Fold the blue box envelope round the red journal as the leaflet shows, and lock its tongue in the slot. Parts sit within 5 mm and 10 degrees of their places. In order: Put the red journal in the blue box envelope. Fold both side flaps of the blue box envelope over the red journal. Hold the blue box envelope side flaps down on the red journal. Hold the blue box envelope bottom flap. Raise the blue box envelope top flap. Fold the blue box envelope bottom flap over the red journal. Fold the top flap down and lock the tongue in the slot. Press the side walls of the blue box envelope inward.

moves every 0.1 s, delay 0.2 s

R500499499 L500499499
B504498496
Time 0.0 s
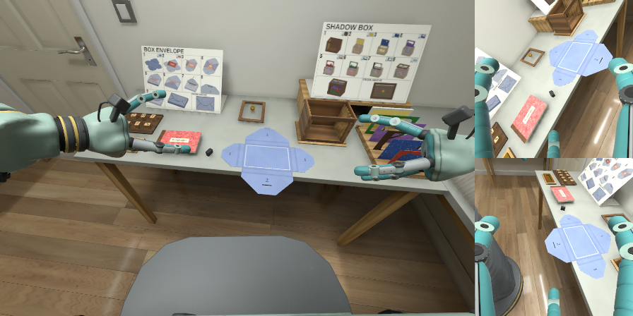C549 R568579317421546541558532575142t500418647i571541647m429541647e638592241 L456575334562548562570501429142t500582647i571459647m429459647e366585273 E499549

B513494485
B524488471
B535482458
B544477449
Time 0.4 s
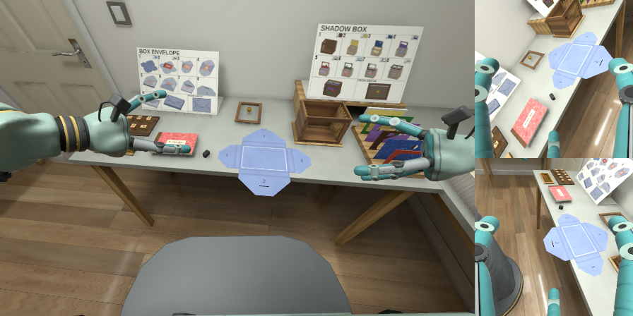C548 R568578318421546541558532575142t500418647i571541647m429541647e638592244 L457575334562548562570501429142t500582647i571459647m429459647e367585272 E499549

B549474442
B550473440
B548474443
B542477450
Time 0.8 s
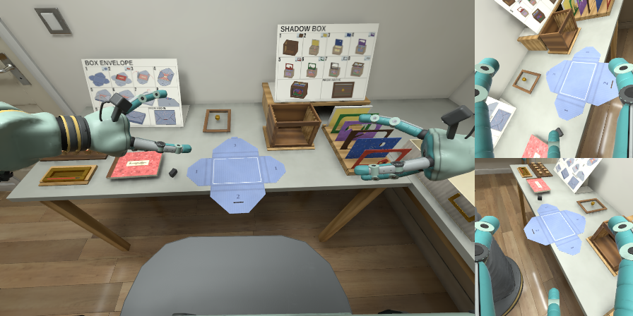C549 R568579317421547541558532575142t500418647i571541647m429541647e637591241 L457576334562548562570501429142t500582647i571459647m429459647e365585267 E499549

B533482460
R498497495 B522488473
B511495488
hold
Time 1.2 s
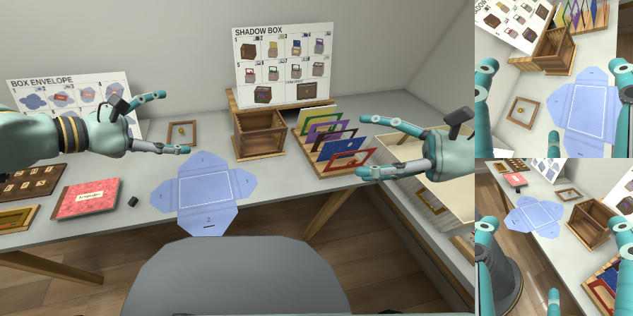C549 R568579316421546540558532575142t500418647i571541647m429541647e636592239 L456576333562549562570501429142t500582647i571459647m429459647e364585268 E499548

hold
hold
L501500502
hold
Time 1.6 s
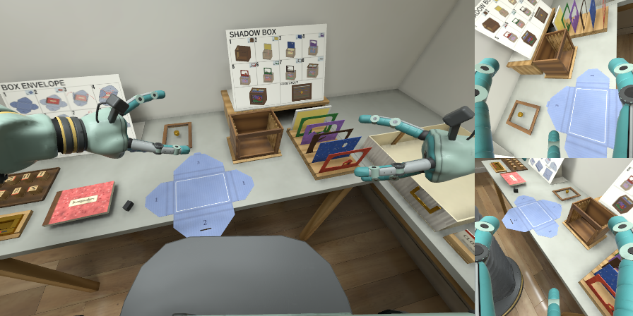C549 R568578317421547541558532575142t500418647i571541647m429541647e638592241 L456575333562548562570501429142t500582647i571459647m429459647e367585273 E499549

hold
hold
hold
hold
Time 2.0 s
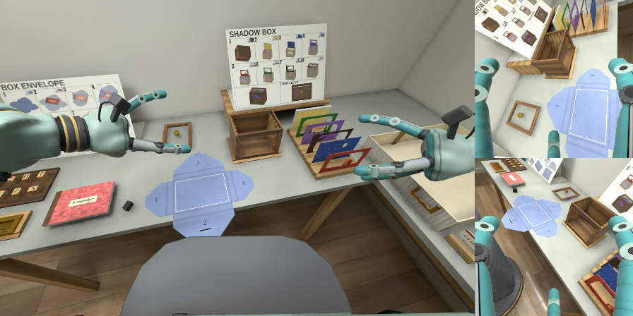C549 R568579317421546541558532575142t500418647i571541647m429541647e638591241 L456576334562548562570501429142t500582647i571459647m429459647e366585272 E499548

hold
hold
E501500
E517503
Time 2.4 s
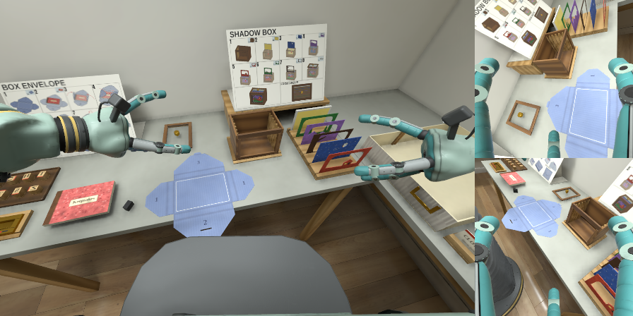C549 R568579317421546541558532575142t500418647i571541647m429541647e638592241 L456576334562548562570501429142t500582647i571459647m429459647e367585273 E499549

E545508
E577513
E597516
E597516
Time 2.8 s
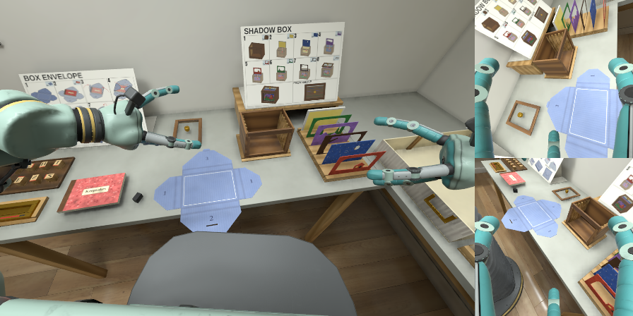C550 R576578310426546548565532569142t500418647i571541647m429541647e638591227 L467575337568548555563501422142t500582647i571459647m429459647e371585286 E505550

E574512
hold
hold
hold
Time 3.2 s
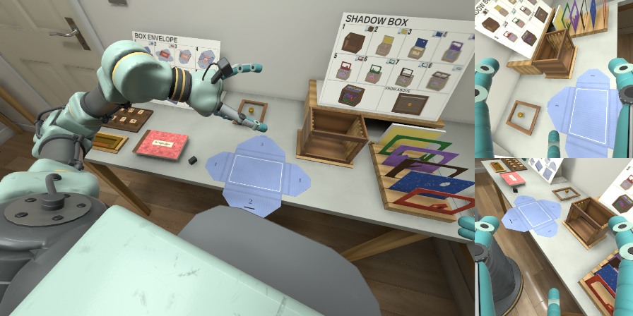C553 R599577277449546572586532540142t500418647i571541647m429541647e627590177 L508574342584548527530501405142t500582647i571459647m429459647e400584330 E526553

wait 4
Lt500502499i501499499m499499499
Lt500509496i508496496m492495496
Lt500518488i517491489m483490489
Lt500523484i521488485m479488485
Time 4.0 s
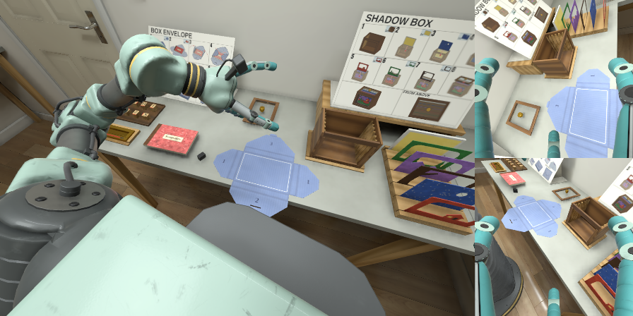C554 R601577273451546574587532537142t500418647i571541647m429541647e625590172 L513574342584548523526501403142t500582646i571459646m429459646e404584333 E529553

Lt500518485i517490486m483490486
hold
hold
hold
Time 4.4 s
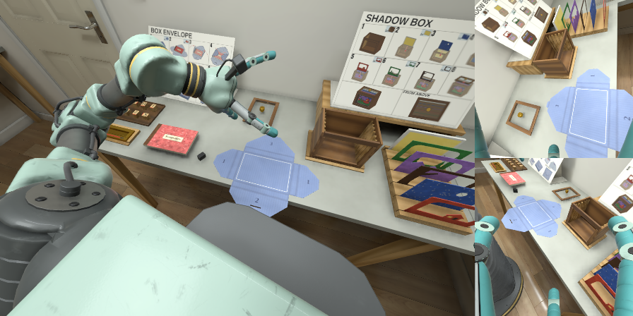C554 R601577273451546574587532537142t500418647i571541647m429541647e625590172 L513574342584548523526501403142t500606631i591448633m409447633e404584333 E529553

hold
R499506509493504506500t500508500i493496500m507496500 L489511506489494502500
R499513519487509512500t500512500i490494500m510494500 L479524513477487504500
R498520528482513517500t500511500i490495500m510495500 L470534518468481506500
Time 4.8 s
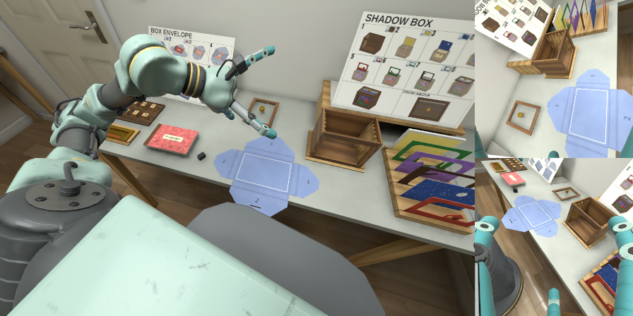C554 R601577273451546574587532537142t500418647i570541647m430541647e625590172 L512574342584548523526501403142t500609627i595445629m405445629e404584333 E529553

R497522531480515519500t500508499i491495499m509495499 L466537519465479507500
R496523532479515520500t500506500i491495500m509495500e515487527 L464537519465477507500
R495523532479516519500t500505500i491494500m509494500e513497534 L463536519466476508500
R493523532479516519500t500506500i490494500m510494500 L463535518467474508500
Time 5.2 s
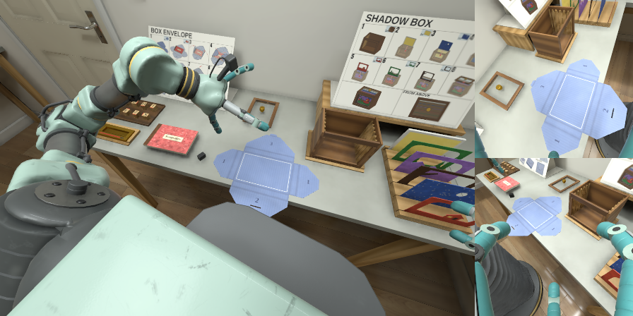C554 R601584282452552571583553517116t500433647i557533647m443533647e629584176 L504585348577561521545472415142t500609627i595445629m405445629e399584329 E529553

R491523532479517518500t500507500i490494500m510494500 L462535517469473509500
R489522531480517518500t500508500i490494500m510494500 L460534516470472510500
R488522531480518517500t500508500i496498500m504498500 L459532515471470510500
R486522530480518517500t500508500i496498500m504498500 L458531514472469511500
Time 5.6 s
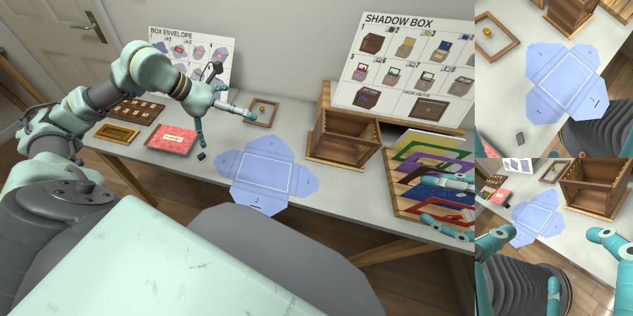C554 R599592292452558566570571489093t500441647i545526647m455526647e632585187 L491597354565574516569451446142t500609627i595445629m405445629e392582324 E529553

R485522529480519517500t500508500i497498500m503498500 L457530514474468511500e492495494
R484522527480519517500t500504500i499500500m501500500 L457529514476468512500
R483522526479519516500t500505499i488493498m512493498 L456528513477467512500
R482521525480520515500t500503500i499499500m501499500 L456526512478466513500
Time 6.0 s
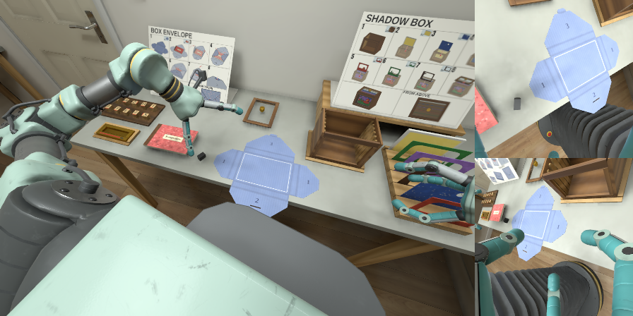C554 R594599302453563562550577460079t500451647i540523647m460523647e633591201 L478608358551585511586450490142t500609627i595445629m405445629e388579321 E529553

R481521524480520515500t500508499i492495498m508495498 L455524512480465513500
R481521523480521515500t500502500i504502500m496502500 L455523512482464514500
R481520521480521515500 L455522511483463515500
R480520520480521514500i505503501m495503501 L454520511485463515500
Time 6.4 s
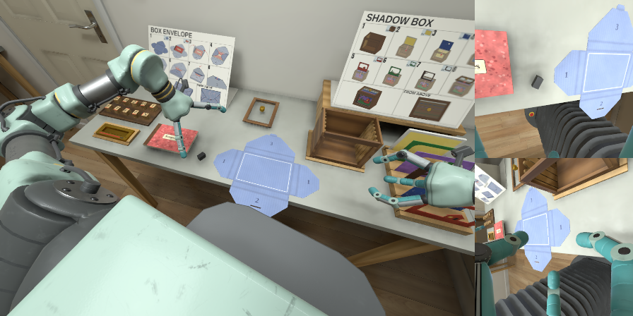C554 R589607310455569557525571434065t500457646i534520646m466520646e631596213 L463617363536593505587465534142t500609627i595445629m405445629e386576319 E529553

R480520518480522514500 L454519510486463516500
R480519517481522513500e483515533 L454517510488463516500
R480518516481523513500e482515532 L454516510490462517500
R480518515481523512500e482514530 L454514510492462517500
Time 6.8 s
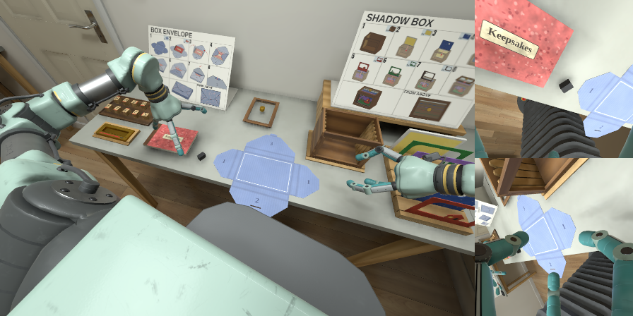C554 R582614317456574551497556417073t500456646i539522646m461522646e627601224 L448624367519598499569487571142t500609627i595445629m405445629e385574319 E529553

R481516513482522511500e483512528 L456512509493464517500
R487511509487516508500 L469508506496474513500
L483503503
R498501500
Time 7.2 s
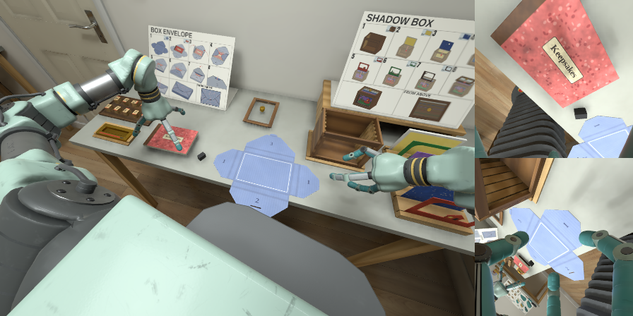C554 R576620322458578546469535412073t500456646i539522647m461522647e621606234 L433629370502600494534505594142t500609627i595445629m405445629e386574320 E529553

L499498498500498501500
hold
L500499498
hold
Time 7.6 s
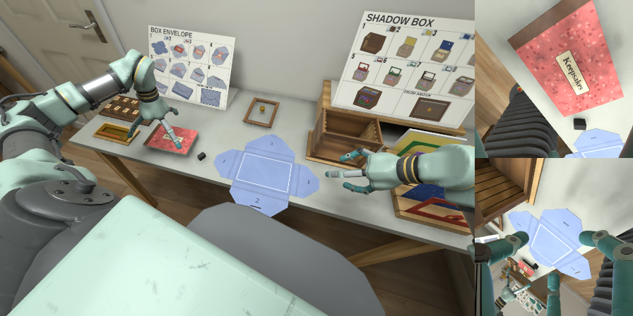C554 R575621322458579545463531412073t500456646i539522647m461522647e620607236 L430630371498600493526508596142t500609627i595445629m405445629e387574320 E529553

L500499499
hold
R501498498 L501497498
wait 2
L500498498
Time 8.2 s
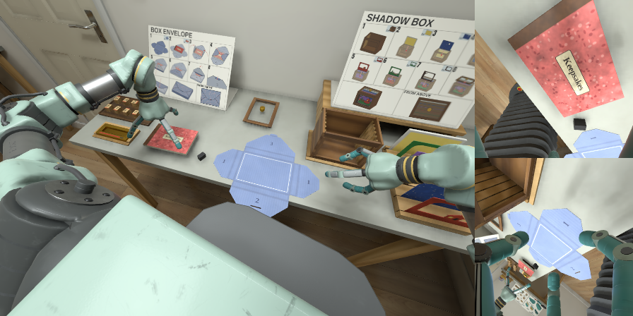C554 R575621322458579545463531412073t500456646i539522647m461522647e620607236 L430630371498600493526508596142t500609627i595445629m405445629e387574320 E529553

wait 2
L501510499t500495504i495503503m505503503
L501521500
L501528500t500495504i495503504
L501527500t500498501i497501502m502502502
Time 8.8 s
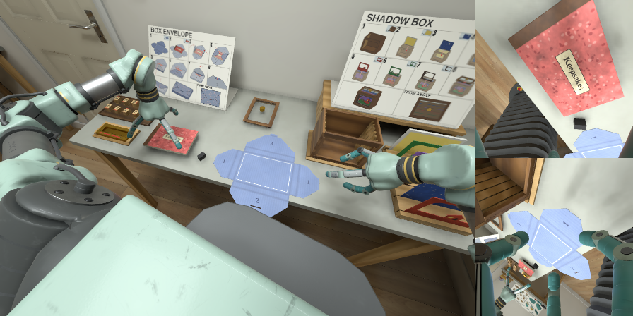C554 R575621322458579545463531412073t500456646i539522647m461522647e620607236 L430630371498600493526508596142t500608628i594446630m406445630e387574320 E529553

L500524499t500495503i492504505m507504505
L500520498t500498501i498501501m503502502
L500513498t500496503i495503503m506504504
Lt500501500i504498497m497498498
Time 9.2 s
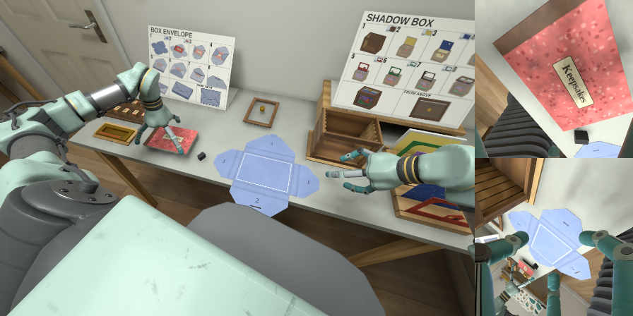C554 R575621322458579545463531412073t500456646i539522647m461522647e620607236 L430639371498600492526508596142t500603632i587450635m412449634e388578320 E529553

hold
hold
hold
hold
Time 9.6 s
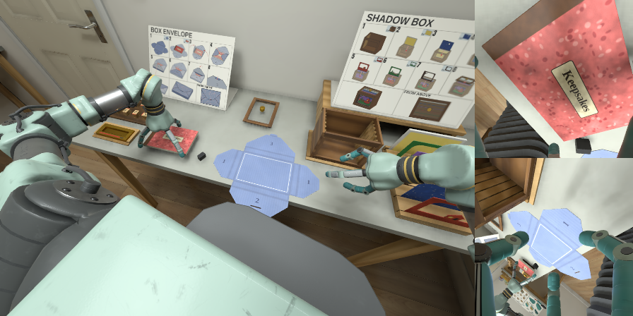C554 R575621322458579545463531412073t500456646i539522647m461522647e620607236 L430643371498600493526508596142t500601633i587450635m413450635e388580320 E529553

Lt500495504i495503504m503502502
hold
Lt500495504m503502502
Lt500496503i496502503m503502502
Lt500501499i496502503m505503504
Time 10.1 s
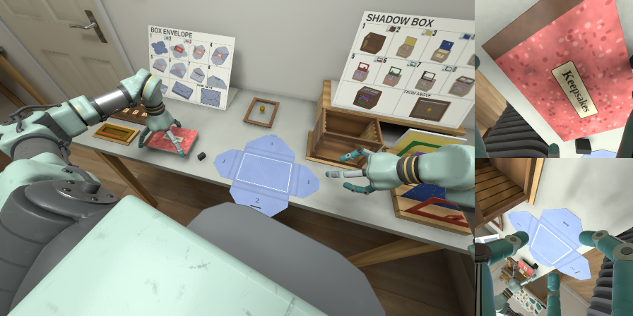C554 R575621322458579545463531412073t500456646i539522647m461522647e620607236 L430643371498600493526508596142t500598636i584452637m414450635e388580320 E529553

Li497502503
L500499498i497502503m504502504
Li497502503m504502504
Li495503503m505503503
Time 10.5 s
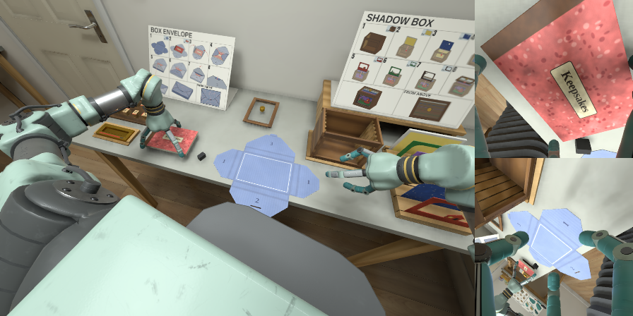C554 R575621322458579545463531412073t500456646i539522647m461522647e620607236 L430643371498600493526508596142t500598636i580454640m418453639e388580320 E529553

Li495503503m507504504
Li495503503m506504504
Lm503502502
Li497502502m503502502
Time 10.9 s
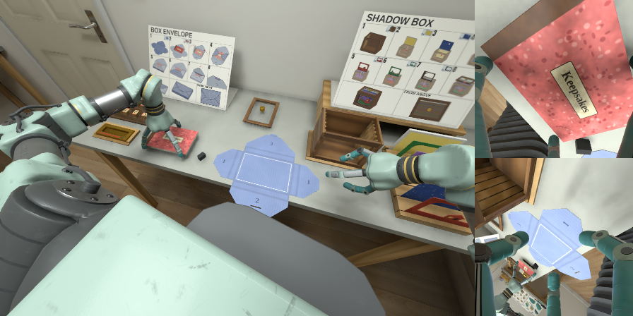C554 R575621322458579545463531412073t500456646i539522647m461522647e620607236 L430643371498600493526508596142t500599635i575457644m424456643e388580320 E529553

Li497502502m504502502
hold
Li497502501m503502501
Li495503501m506503501
Li495503500m505503500
Li501500500m504503500
Li502499500m504503500
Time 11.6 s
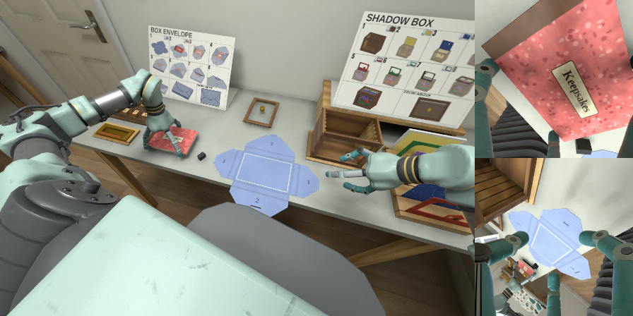C554 R575621322458579545463531412073t500456646i539522647m461522647e620607236 L430643371498600493526508596142t500599635i569460647m431460646e388580320 E529553

Lm505503500
Lm505504500
Lt500488508i496503501m503503501
Lt500483510i489506503m507506502
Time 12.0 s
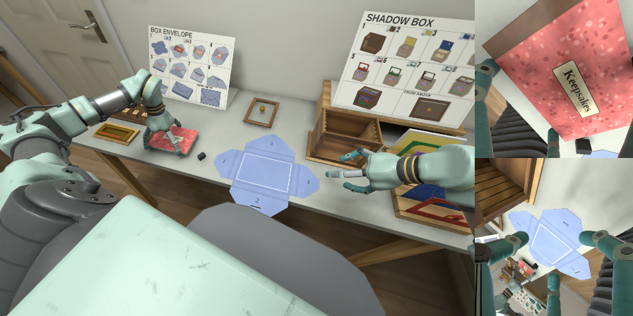C554 R575621322458579545463531412073t500456646i539522647m461522647e620607236 L430643371498600493526508596142t500600635i570460647m437462646e388580320 E529553

Lt500480511i484509505m513510504
Lt500482509i486510504m515512503
Lt500483508i491510503m513514503
Li496510502m509514502
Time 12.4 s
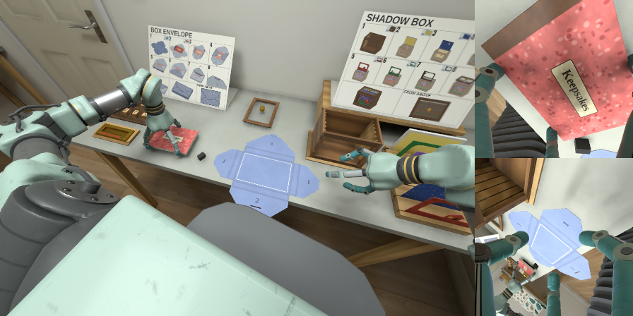C554 R575621322458579545463531412073t500456646i539522647m461522647e620607236 L430643371498600493526507596142t500596638i561461649m441461647e388580320 E529553

Lt500483508m507515502
hold
Li497510502
hold
L500499499i498510502m506516502
L500490499
L502480498
L509475495t499483508i499510501m505516502
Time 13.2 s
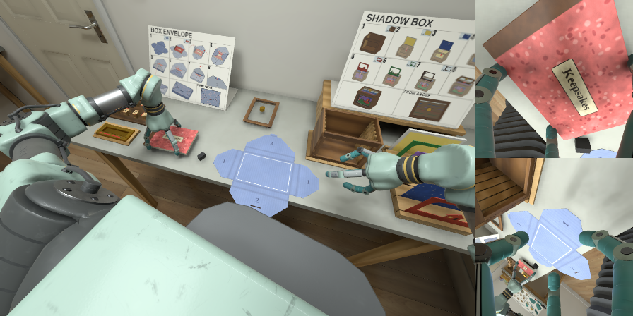C554 R575621322458579545463531412073t500456646i539522647m461522647e620607236 L430643371498600493526507596142t500597638i561462650m443463648e388580320 E529553

L520475490
L535482484e513509510
L548488480t499483508i500511501m505515501
L558493477500501500500
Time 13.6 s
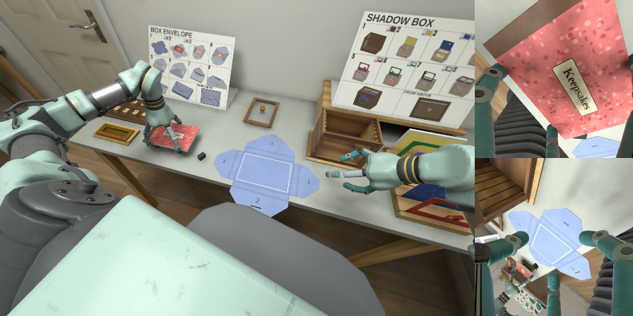C554 R575621322458579545463531412073t500456646i539522647m461522647e620607236 L434636369498600493526508596142t500598638i561463650m443463648e388578320 E529553

L562497475t500481509i490508502m511510502e530515522
L564497474e533512524
L564497473e536507526
R500498498 L564497473t500482508i493510502m509513502e540506527
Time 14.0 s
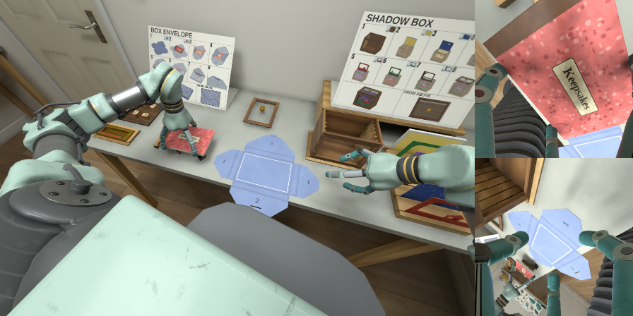C554 R575621322458579545463531412073t500456646i539522647m461522647e620607236 L452635362498600493527508596141t500597638i560462650m444462648e395583325 E529553

L564498473500501499500e543504527
L564498473i496510501m508515501e547503527
L564498474e550502526
L563497474e554500525
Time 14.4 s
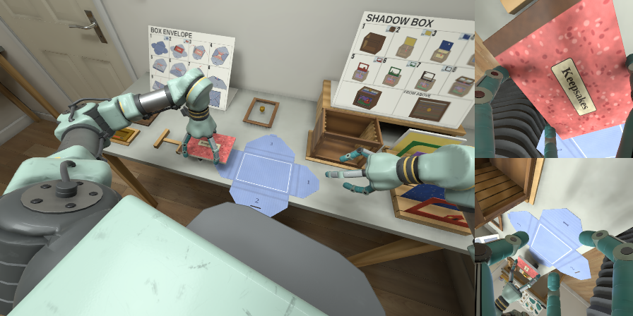C554 R575621322458579545463531412073t500456646i539522647m461522647e620607236 L472635354498600493527508596139t500596639i557462650m445461648e407585334 E529553

L563497474500501500500m507516501e557501523
L562498474e559499521
L561500474e560503516
L558502476e559503512
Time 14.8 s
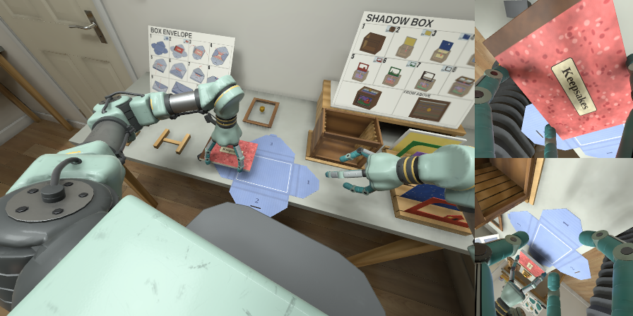C554 R575621322458579545463531412073t500456646i539522647m461522647e620607236 L493634346498600493528508596139t500597639i557462650m445461648e423585342 E529553

L555504477e556501509
L551507479i497510502m507516502
L546508480
L532507486t499483507i498510501e533503500
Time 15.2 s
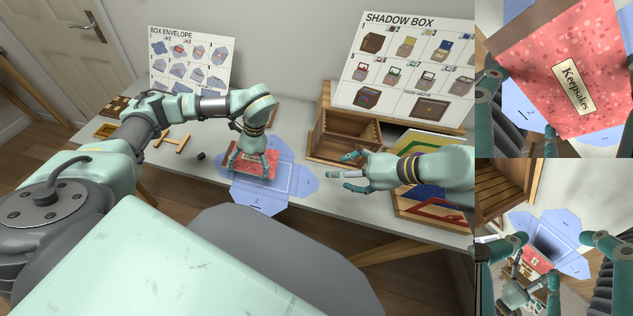C554 R575621322458579545463531412073t500456646i539522647m461522647e619607236 L511636339497600492528508596139t500597639i557462650m445462648e441586346 E529553

hold
Lt499483507m506517501
hold
hold
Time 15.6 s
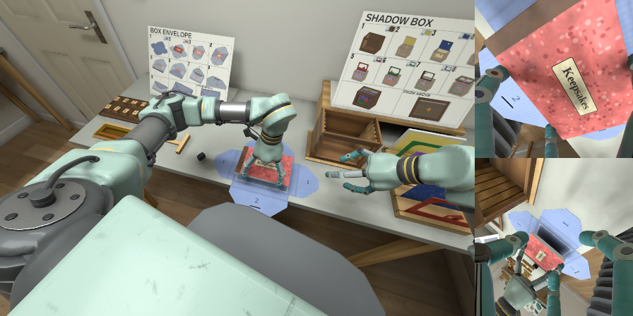C554 R575621322458579545463531412073t500456646i539522647m461522647e619607236 L521638335497600492528508596139t500597638i558463650m445462648e453587347 E529553

hold
Lt499482508i499509501
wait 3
L499506499t499482508i500509501m505516501
L499513499t499482509
L500519498t499482509
